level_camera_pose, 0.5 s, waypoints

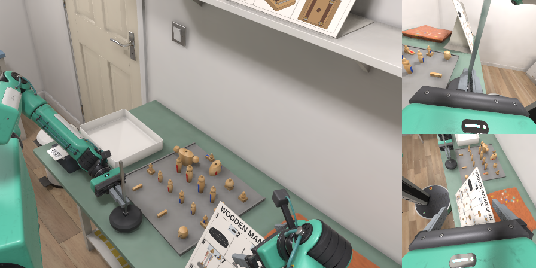R 158 650 495, -30 75 59, 81 -13 57, 110. L -205 917 844, 66 24 -72, -74 0 -68, 7. Base. Camera 1795, 3 60 80, 100 -5 0
R540663374470575559581487557110 L449729461566524428426500432007 B500500500

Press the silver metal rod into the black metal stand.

L448731461565522427425499433000
